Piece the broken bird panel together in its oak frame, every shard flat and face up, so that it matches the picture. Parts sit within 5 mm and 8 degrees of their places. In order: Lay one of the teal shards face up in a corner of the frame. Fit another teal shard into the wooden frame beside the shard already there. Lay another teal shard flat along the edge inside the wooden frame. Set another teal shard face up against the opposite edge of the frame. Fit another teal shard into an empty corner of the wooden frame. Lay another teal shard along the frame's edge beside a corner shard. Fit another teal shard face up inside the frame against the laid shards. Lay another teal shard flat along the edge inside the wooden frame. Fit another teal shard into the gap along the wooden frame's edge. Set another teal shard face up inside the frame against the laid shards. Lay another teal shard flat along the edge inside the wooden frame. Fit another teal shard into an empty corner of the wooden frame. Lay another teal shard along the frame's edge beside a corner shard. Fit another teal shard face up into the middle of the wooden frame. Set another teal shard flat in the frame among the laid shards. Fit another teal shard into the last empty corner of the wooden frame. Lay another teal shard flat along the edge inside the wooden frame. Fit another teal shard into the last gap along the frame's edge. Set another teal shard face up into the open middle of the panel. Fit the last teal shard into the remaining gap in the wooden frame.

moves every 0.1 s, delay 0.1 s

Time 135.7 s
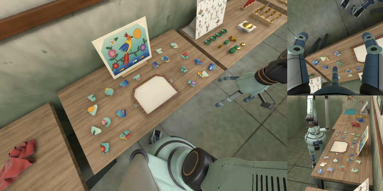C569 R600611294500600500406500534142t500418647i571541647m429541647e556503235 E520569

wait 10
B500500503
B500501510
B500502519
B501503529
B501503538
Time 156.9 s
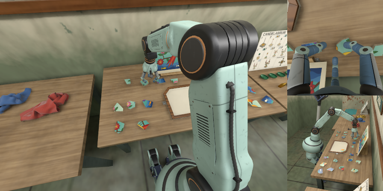C555 R501627374502600501409502541051t500466646i529517647m471517646e528533300 E490555

R442507509499490502500
R446508509500490501500
R454508508500492501500
R465508506500494501500
R477506504500496501500
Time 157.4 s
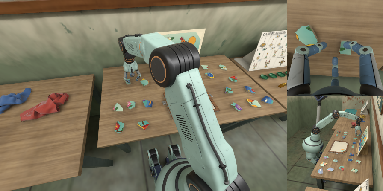C555 R473630379501600500403501525051t500466646i529517647m471517646e514548307 E490555

R487504502500497501500
R494502501
hold
hold
hold
R501507501
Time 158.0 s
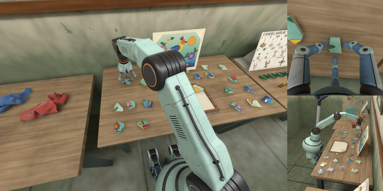C555 R467632380500600500402500521051t500466646i529517647m471517646e512551308 E490555

R501514502t500505500i495497500m505497500
R500513501t500503500i497498499m502499500
R500509500500501500500t500509498i487493496m512493496
R500505500t500504500i496498500m504498500
Rt500503501i501501501m502498501
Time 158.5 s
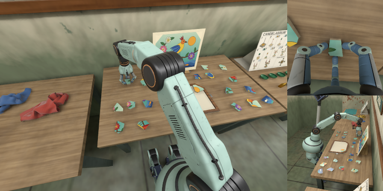C555 R467637380500600500402500522037t500472646i523513645m477513645e512553309 E490555

Rt500505499i494497498m506496498
Rt500514494i482490491m517490491
Rt500522489i472484483m527485483
Ri474484484m525486485
R500499500t500520491
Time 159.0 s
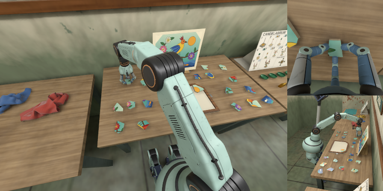C555 R467637380500600500402500522033t500475645i521513645m479512645e511553309 E490555

R500490500t500519491i475484485
R501482500
R507485498500502500500
R516492496500505500500
R529494493501510501500
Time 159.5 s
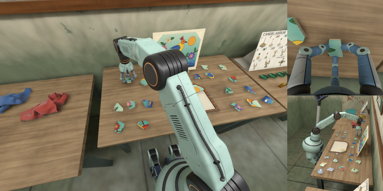C555 R471632379500600500403500525033t500475645i521513645m480512644e514549307 E490555

R541493490502515501500
R552493487502518501500
R558494486502520501500
R562495485503522501500
R562496485503522501500
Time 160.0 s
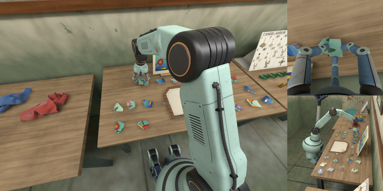C555 R499629373498600505418495557033t500475645i521513645m480512644e530530296 E490555

R562497485502521501500
R561498485502521501500
R560499486502521502500
R561499485502521502500i475483485m524488487
R561499485502521502500
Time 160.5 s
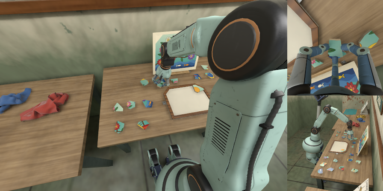C555 R533628365497599511447489584033t500475645i521513645m480512645e543519285 E490555

R562498485502522502500
R561499486502522503500
R562499486502522503500
R562500485502521503500
R561501485502521503500
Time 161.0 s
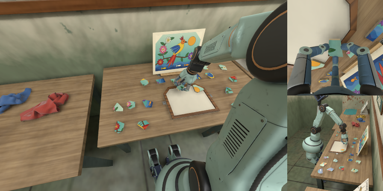C555 R567627357496598517486483598033t500475645i522513645m480512644e553515278 E490555

R559503485501521503500
R556504487501519503500
R548504489502516503500
R538504491502513502500
R524504494500508501500
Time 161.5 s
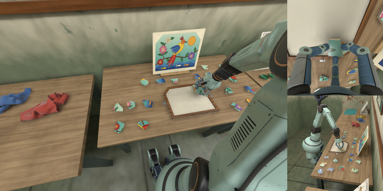C555 R595629351496598521520480596033t500475645i522512645m480512644e561516279 E490555

R514503497500505501500
R506501499
hold
R500500500500500499500
hold
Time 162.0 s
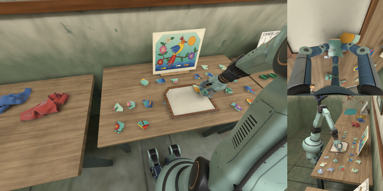C555 R599630350496598522525480595033t500475645i522512645m480512644e563517279 E490555

hold
R500501500500501501500
R500504500500502502500
R500508500500501502500
R500509500
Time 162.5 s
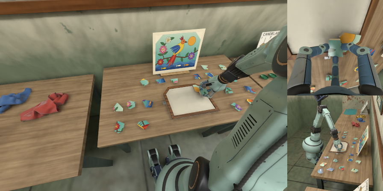C555 R599632350494597522526481594033t500475645i522512645m480512644e563517280 E490555

R500507500
R500503500t500515494i480487489m518490491
R500501500t500505498i493495497m506496498
Rt500499500i501500500m499500500
Rt500497500i503502500m498502500
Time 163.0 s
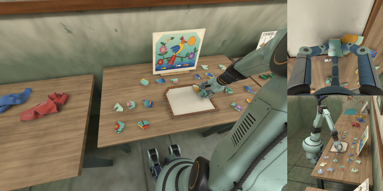C555 R599634350494597522526480594036t500473646i523513645m479513645e564518281 E490555

hold
hold
hold
hold
hold
R502500501500497500500
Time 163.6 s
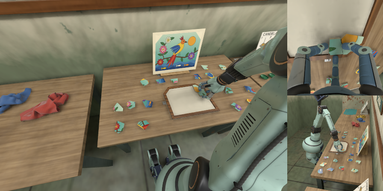C555 R599634350494597522526481594040t500471645i525514645m478514645e564518281 E490555

R504500503500494500500
R505500504500494500500i501500501m497501501
R504501503500494500500t500498501i502501501m496501501
R503500503501495500500
R503500503500496500500m496502501
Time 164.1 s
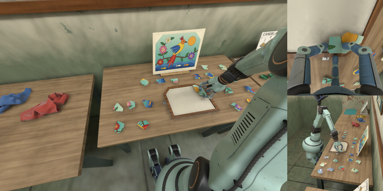C555 R601634351492597521517480597042t500470646i526515646m476514645e566519283 E490555

R502501502500497500500m498501501
Rt500499500
hold
Rm501500500
R500499500
R500492499
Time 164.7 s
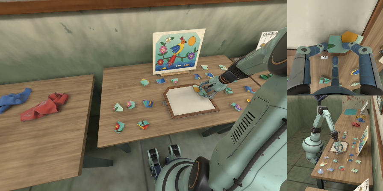C555 R601634352491597521514480597046t500469646i527515646m474516646e566520283 E490555

R500485498t500495500i504502500m496502500
R505485495500497499500i504503500m495502500
R513489492499492498500
R525491486497486496500
R536493479496480494500
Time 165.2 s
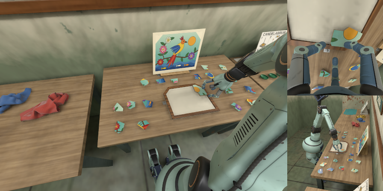C555 R607627348492598518501482598055t500464646i531518646m469518646e566518280 E490555

R545497473495475493500i501500500
R550501469494471493500
R553504468494469494500
R551506469494471495500
R542509475494476496500
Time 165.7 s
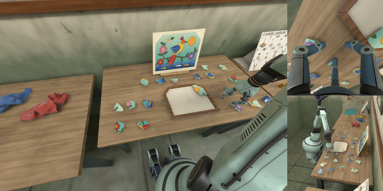C555 R634627331497600506450493586056t500464646i531518646m469518646e578521281 E490555

R532511481495481496500
R521511487497488497500
R512508492498493499500
R505504497
hold
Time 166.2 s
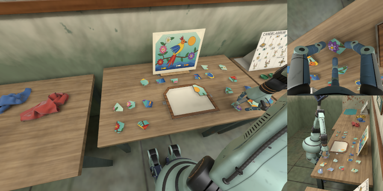C555 R645632325499600500432499573056t500464646i531518646m469518646e584525282 E490555

R500500500500500499500
hold
hold
R500508500
R500515500t500505500i496498500m505497500
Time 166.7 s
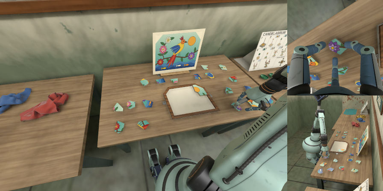C555 R645633325500600500432500573056t500464646i531518646m469518646e585525282 E490555

R500514500t500502500i498499500m503499500
R500510501t500509498i488493497m512493496
R499505500t500504500i496498500m504498500
Rt500503501m502498501
Rt500503500i495497499m505497499
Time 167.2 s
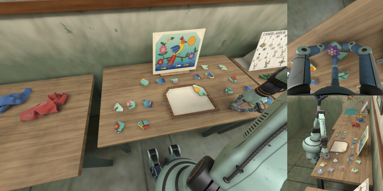C555 R645637325500600500432500573043t500470646i526515646m475514646e586526284 E490555

Rt500512496i483490493m517491493
Rt500521490i473484485m526485485
Ri473485485m526486485
R500500500
R500491500t500519492
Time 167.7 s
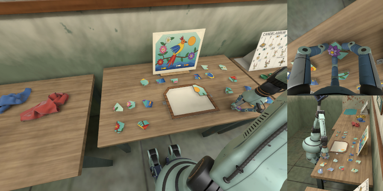C555 R645638324500600500432500573038t500473645i525514645m477512645e586526284 E490555

R499482501500501500500m525488486
R496484501500504500500
R493490502501508500500
R487493504502516500500
R481493506502523500500
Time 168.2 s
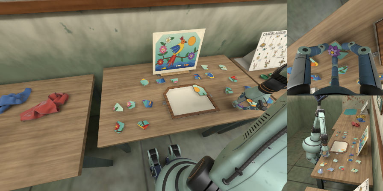C555 R641631326500600502443499582038t500473645i525514645m477512645e581523281 E490555

R476493507503528501500
R474495508504532501500
R472496509504534501500
R471497509504534502500m526489486
R472498508504533503500
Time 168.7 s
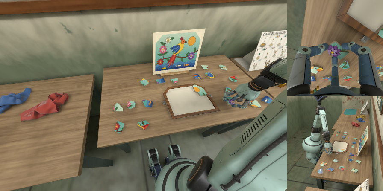C555 R627628330501600508499492600038t500473645i525514645m477512645e572518278 E490555

R472499508504533504500
R472499509504534504500
R472498509504534504500
R472499508505533505500
R472500508505534505500
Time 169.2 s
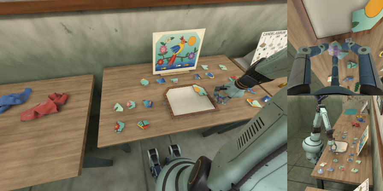C555 R612628335501599515559487580038t500473645i525513645m478513645e563514274 E490555

R472501508504533506500
R474503508504531506500
R479504506504526505500
R483505505503520504500i472486485m526489486
R488504504502513503500
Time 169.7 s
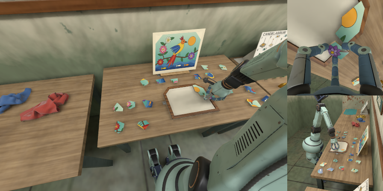C555 R599630339502598521592490538038t500473645i525513645m478513645e558513272 E490555

R493503502501508502500
hold
hold
hold
R500502500501500500500
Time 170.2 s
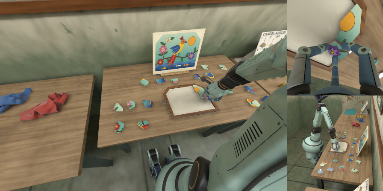C555 R597630339502598522595491531038t500473645i525514645m478513645e558513272 E490555

R499504499502501500500
R499507499
R499509499
R500508500
R500504500t500514494i478490490m521491490
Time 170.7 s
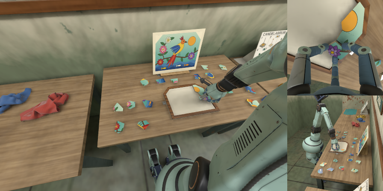C555 R597634339502597524595491530038t500473645i525514645m478513645e559513273 E490555

R500502500t500505499i492496498m508497498
Rt500499500i501500500m499500500
Rt500497500i502501500m498501500
hold
Rm499501500
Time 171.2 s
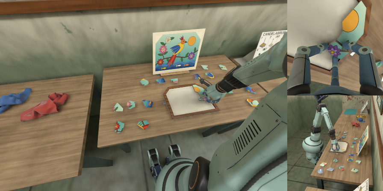C555 R597634339502597524595491530044t500470645i528515646m476514645e559514274 E490555

hold
Rm499501500
hold
Rm499501500
hold
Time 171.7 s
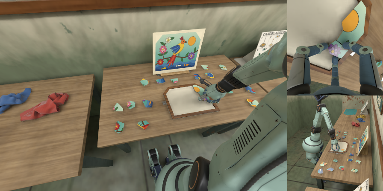C555 R597634339502597524595491530045t500470645i527515646m475514645e559514274 E490555

hold
R501500502
R503500504
R503500505
R503500504
Rt500501500
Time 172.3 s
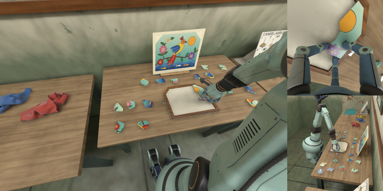C555 R598634341502597523595491530045t500469645i527515646m474514645e560514275 E490555

hold
Rm501500500
hold
R500498501t500503499
R500491500
R498484500t500502499i501501500m500501500
R495485504500499500500t500501499
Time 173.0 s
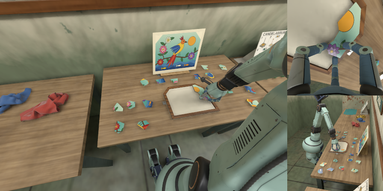C555 R597631341502597524595490530045t500470645i528515646m474515645e558513272 E490555

R490490509498497500500t500498500i502501500m497502500
R481492518497495499500t500496502i502501501m496502501
R473492526496494499500t500495502i502501501m496502501
R466495533494492499500i502501501
R462498538493491499500i501501500
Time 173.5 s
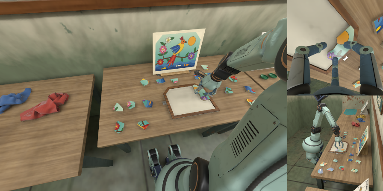C555 R586626352502599517591491540053t500466646i530517647m470517646e556515276 E490555

R460501540493490500500
R460503540494490500500t500499500
R461505539494491500500
R462507537494491500500
R469509531495492501500
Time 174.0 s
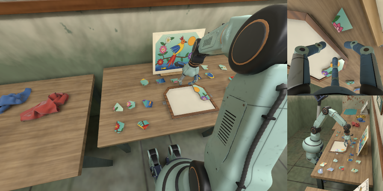C555 R564628373501600504582497557055t500464646i531517646m470517646e553525294 E490555

R476511524497494501500
R485510515498496501500
R491507508
R496504504
hold
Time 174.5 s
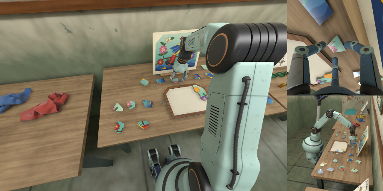C555 R556632380500600500579500562055t500464646i531517646m470517646e551532302 E490555

R500500500500500500500
hold
R500501500
R501507499
R501513499t500505500i495497500m505497500
R500513500501500501500t500502500i497499500m502499500
R500509500t500509497i488493496m512493496
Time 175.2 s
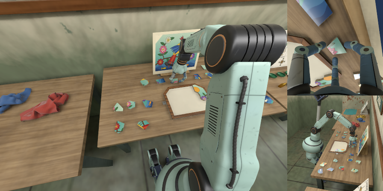C555 R556636380500600500579500562050t500467646i529516646m472516646e551534303 E490555

R500504500t500504500i496498500m504498500
R500501500t500503501i501500501m502499501
Rt500505499i492496498m507496498
Rt500514494i480489490m518490491
Rt500521490i472484484m527484484
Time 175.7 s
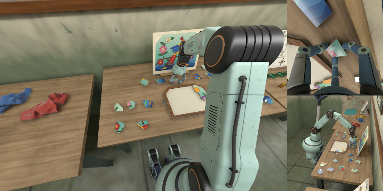C555 R556637380499600501579500562040t500471646i524514646m476514646e551534304 E490555

Ri474485485m526485485
R500499500i475486486
R500490500
R500482499
R499483496500496500500
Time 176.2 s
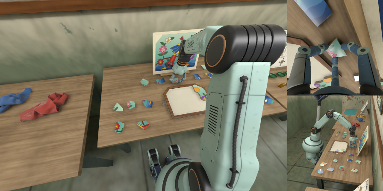C555 R556634380499600501578500562038t500472645i523513645m477514645e551532302 E490555

R497490492499491501500
R495492485499483501500
R494492479500476502500
R492493473500469503500
R491495470501465503500
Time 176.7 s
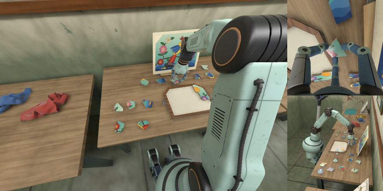C555 R553629371496600500551502586038t500472645i523513645m477514645e550526295 E490555

R490496468501463504500
R490497468501463504500
R490498468501463504500
R490499468502463504500
R490501469503464504500
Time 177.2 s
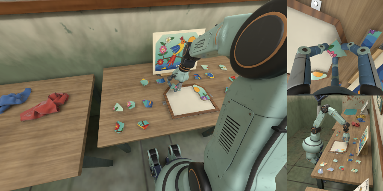C555 R548628353490599499484499599038t500472645i523513645m477514645e549517282 E490555

R491503470503466503500
R493504475502471503500
R494505481501478503500
R496505488501485502500
R498504493501492501500
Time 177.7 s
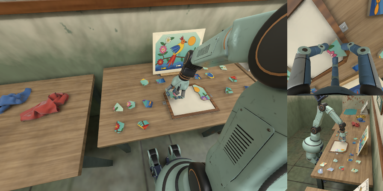C555 R544630341486599497440493580038t500472645i523513645m477514645e548514275 E490555

R499502497500497500500
hold
R500500500500500500500
hold
hold
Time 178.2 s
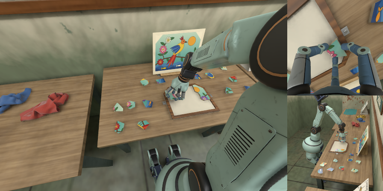C555 R544631340486599497437493578038t500472645i523513645m477514645e548514275 E490555

R500502500
R500505501
R500508500
R500510500
R500508500i474487486m525484485
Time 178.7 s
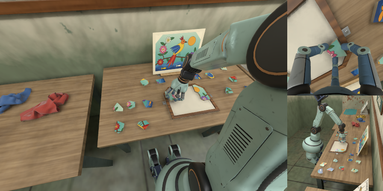C555 R544634340486599497438493578038t500472645i523513645m477514645e548515277 E490555

R500504500t500515494i480490490m520488490
R500501500t500505499i493496498m507496498
Rt500499500i501500500m500501500
Rt500497500i503501500m498502500
hold
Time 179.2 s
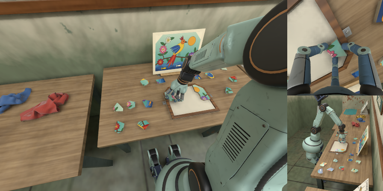C555 R544635340486599497438493578043t500470646i525514646m475515645e548515278 E490555

hold
hold
Ri501501500m499500500
hold
Ri501501500
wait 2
R497500500
R495500499
R494500499
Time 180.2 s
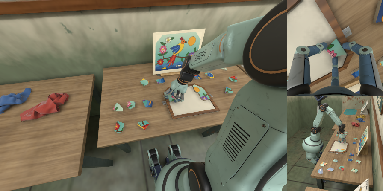C555 R543635340486599497437493578046t500469645i527516645m474515645e548515277 E490555

R495500499
R495500499t500501500
R496500499m500501500
hold
hold
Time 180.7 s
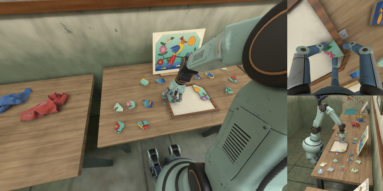C555 R540635340486599497438493578047t500468646i527516645m472516646e547515277 E490555

Rm502500500
Rt500502499
R499499500
R500492500m503500499
R500485500t500499500i503502500m500502500
R494486499500501500500t500497501i504502501m498502501
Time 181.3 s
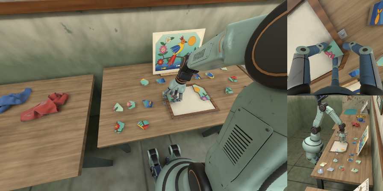C555 R540631340486599497438493578047t500469645i527516645m473517645e547514275 E490555

R486490498500503500500t500495501i504502501m496502501
R474492495499506499500
R462492492499508498500m498500500
R451493490499511497500i501501500
R445495489499512497500m499500500
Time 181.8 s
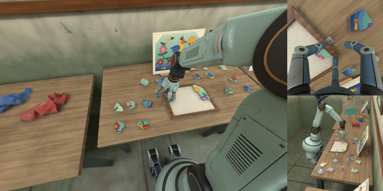C555 R524627336489599498448496585056t500464646i531518646m469518646e544512270 E490555

R442498489499513497500
R443500489499513498500
R442501488499513498500
R443501488499513498500
R442502488500513498500
